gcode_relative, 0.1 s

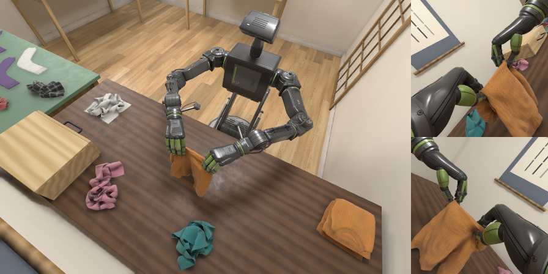R 721 -47 216, 46 36 -81, 64 49 59, 2, tips 16 37 125, 22 53 127, 5 54 127, -13 47 122, -27 49 109. L 721 71 217, 46 -37 -81, -63 51 -59, 0, tips 17 -38 126, 22 -54 127, 3 -50 127, -13 -47 121, -28 -49 109. Base. Camera 1017 191 886, -51 -23 -83, -48 88 5

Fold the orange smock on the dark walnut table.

T1 G91 G1 X-7.5 Y-0.1 Z-3.9 A-0.5 B0.3 C-0.1 S0.0
T2 G91 G1 X-7.6 Y-0.2 Z-3.6
